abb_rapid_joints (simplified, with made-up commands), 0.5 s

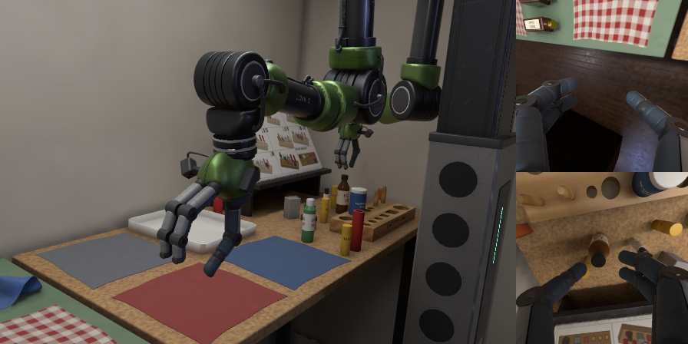R joints 32 -6 101 -36 -78 -114, 364 -470 979, 0 1 -100, 9 100 1, 39, tips 0 -27 145, 12 28 146, -12 28 146. L joints 88 -16 115 0 -107 0, 94 552 1002, 2 52 -86, -3 -86 -52, 60, tips 0 39 145, 12 -38 146, -12 -38 146. Torso joints 845. Base. Camera -294 959 1226, 58 -80 -19, -80 -60 6
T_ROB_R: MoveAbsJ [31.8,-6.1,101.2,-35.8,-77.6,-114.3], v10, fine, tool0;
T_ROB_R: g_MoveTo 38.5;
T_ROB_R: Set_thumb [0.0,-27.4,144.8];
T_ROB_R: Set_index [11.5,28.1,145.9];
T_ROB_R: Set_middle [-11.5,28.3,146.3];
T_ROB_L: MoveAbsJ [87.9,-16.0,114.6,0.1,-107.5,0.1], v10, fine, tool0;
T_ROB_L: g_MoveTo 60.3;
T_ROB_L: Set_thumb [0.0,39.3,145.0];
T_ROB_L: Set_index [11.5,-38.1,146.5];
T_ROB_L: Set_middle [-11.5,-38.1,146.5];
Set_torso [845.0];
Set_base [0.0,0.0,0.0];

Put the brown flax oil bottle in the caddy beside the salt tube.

T_ROB_R: MoveAbsJ [32.3,-3.7,90.3,-37.3,-70.1,-109.3], v100, fine, tool0;
T_ROB_R: g_MoveTo 39.9;
T_ROB_R: Set_thumb [0.0,-28.9,145.4];
T_ROB_R: Set_index [11.5,28.4,146.8];
T_ROB_R: Set_middle [-11.5,28.1,147.2];
T_ROB_L: g_MoveTo 60.7;
T_ROB_L: Set_thumb [0.0,39.5,145.0];
T_ROB_L: Set_index [11.5,-37.9,146.5];
T_ROB_L: Set_middle [-11.5,-37.9,146.5];
Set_base [0.2,0.1,0.0];
